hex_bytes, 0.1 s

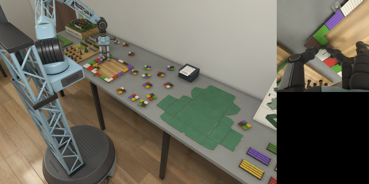R -310 945 1584, 0 100 0, 4 0 -100, 27, tips 0 -26 176, 30 109 169, 0 24 178, -30 108 170. Base. Camera 999, -2 66 75, 100 2 0

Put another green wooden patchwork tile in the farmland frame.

7D681B7D6802800773C608008008008008447CD8008008008008167ED800800800
